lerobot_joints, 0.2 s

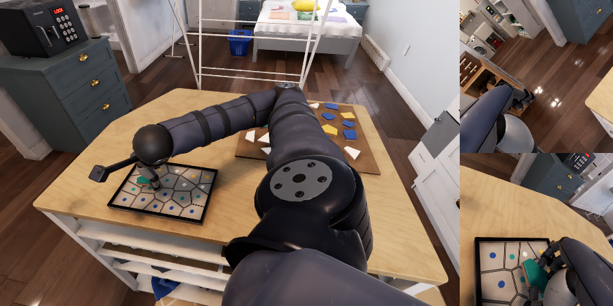R joints 62 69 -69 134 42 -89 84, 454 -287 38, -1 0 -100, 92 -38 0, 19, tips 17 23 107, 17 69 108, 6 45 63, -10 42 56, -22 42 51. L joints 94 12 -69 82 56 -97 63, 611 -8 232, 0 0 -100, -100 0 -1, 96, tips 15 12 123, 21 -106 124, 4 -106 125, -13 -107 122, -28 -104 102. Torso joints 636. Base. Head -61 44. Camera 91 -71 497, 35 -63 -70, -88 -48 0
{"right_j1.pos": 61.9, "right_j2.pos": 69.3, "right_j3.pos": -69.5, "right_j4.pos": 133.8, "right_j5.pos": 42.4, "right_j6.pos": -89.1, "right_j7.pos": 84.5, "right_grip.pos": 19, "right_thumb_x.pos": 16.9, "right_thumb_y.pos": 23.5, "right_thumb_z.pos": 106.6, "right_index_x.pos": 16.9, "right_index_y.pos": 69.2, "right_index_z.pos": 107.8, "right_middle_x.pos": 6.0, "right_middle_y.pos": 45.2, "right_middle_z.pos": 62.9, "right_ring_x.pos": -10.4, "right_ring_y.pos": 42.1, "right_ring_z.pos": 56.1, "right_little_x.pos": -22.1, "right_little_y.pos": 42.0, "right_little_z.pos": 51.1, "left_j1.pos": 94.0, "left_j2.pos": 11.6, "left_j3.pos": -69.4, "left_j4.pos": 82.5, "left_j5.pos": 55.6, "left_j6.pos": -97.1, "left_j7.pos": 62.8, "left_grip.pos": 100, "left_thumb_x.pos": 15.1, "left_thumb_y.pos": 12.0, "left_thumb_z.pos": 123.1, "left_index_x.pos": 21.1, "left_index_y.pos": -105.7, "left_index_z.pos": 124.2, "left_middle_x.pos": 4.0, "left_middle_y.pos": -106.2, "left_middle_z.pos": 125.3, "left_ring_x.pos": -12.5, "left_ring_y.pos": -106.9, "left_ring_z.pos": 121.5, "left_little_x.pos": -28.1, "left_little_y.pos": -104.4, "left_little_z.pos": 102.2, "t1.pos": 635.7, "forward.pos": 0.0, "left.pos": 0.0, "turn_left.pos": 0.0, "pan.pos": -61.1, "tilt.pos": 44.2}

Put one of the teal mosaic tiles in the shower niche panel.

{"right_j1.pos": 61.3, "right_j2.pos": 68.2, "right_j3.pos": -70.0, "right_j4.pos": 133.3, "right_j5.pos": 40.9, "right_j6.pos": -89.3, "right_j7.pos": 85.3, "right_grip.pos": 3, "right_thumb_x.pos": 16.7, "right_thumb_y.pos": 31.1, "right_thumb_z.pos": 104.5, "right_index_x.pos": 18.1, "right_index_y.pos": 61.4, "right_index_z.pos": 105.1, "right_middle_x.pos": 6.0, "right_middle_y.pos": 44.4, "right_middle_z.pos": 62.5, "right_ring_x.pos": -10.1, "right_ring_y.pos": 41.9, "right_ring_z.pos": 56.2, "right_little_x.pos": -21.7, "right_little_y.pos": 42.0, "right_little_z.pos": 51.2, "left_j1.pos": 94.0, "left_j2.pos": 11.6, "left_j3.pos": -69.4, "left_j4.pos": 82.5, "left_j5.pos": 55.6, "left_j6.pos": -97.1, "left_j7.pos": 62.8, "left_grip.pos": 100, "left_thumb_x.pos": 15.1, "left_thumb_y.pos": 12.0, "left_thumb_z.pos": 123.1, "left_index_x.pos": 21.1, "left_index_y.pos": -105.7, "left_index_z.pos": 124.2, "left_middle_x.pos": 4.0, "left_middle_y.pos": -106.2, "left_middle_z.pos": 125.3, "left_ring_x.pos": -12.5, "left_ring_y.pos": -106.9, "left_ring_z.pos": 121.5, "left_little_x.pos": -28.1, "left_little_y.pos": -104.4, "left_little_z.pos": 102.2, "t1.pos": 635.7, "forward.pos": 0.0, "left.pos": 0.0, "turn_left.pos": 0.0, "pan.pos": -61.0, "tilt.pos": 44.2}
